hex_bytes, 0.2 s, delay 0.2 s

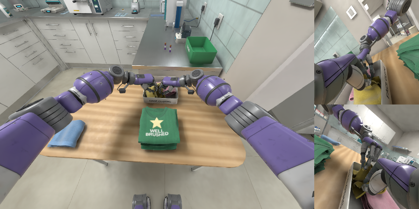R 27 463 461, -43 90 5, -85 -42 31, 0, tips 15 37 123, 17 54 124, 7 45 63, -10 43 56. L -18 430 446, 42 90 11, -87 44 -23, 0, tips 15 -39 123, 16 -56 125, 7 -45 62, -10 -43 56. Base. Head 0 52. Camera 1311, 0 78 62, 100 0 0

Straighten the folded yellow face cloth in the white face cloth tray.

7F47DB7EF8278187F0FFF800800800800800800800800800800800800800800800800800800FFE800800800800800800800800800800800800800800800800800
